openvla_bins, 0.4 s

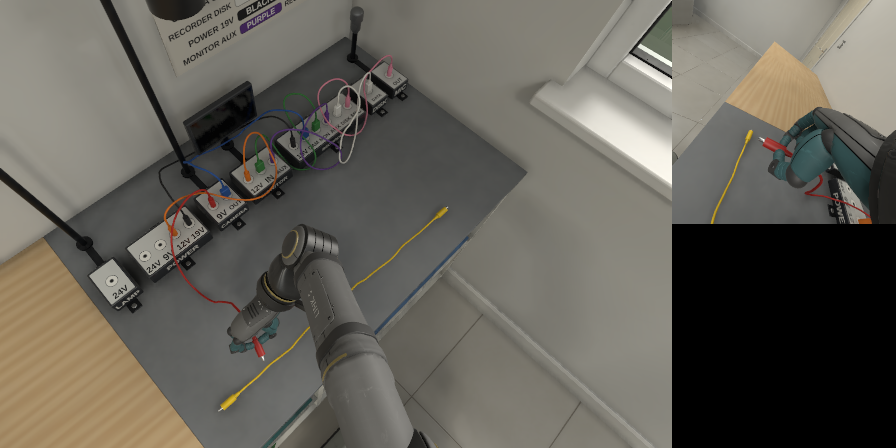R -132 196 697, -5 60 80, -88 35 -32, 1, tips 15 28 91, 15 47 92, 5 38 53. Base. Camera 1655, 5 -44 -90

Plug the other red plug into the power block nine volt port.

103 106 137 175 99 144 0 128 130 126 128 126 126 128 128 128 128 128 128
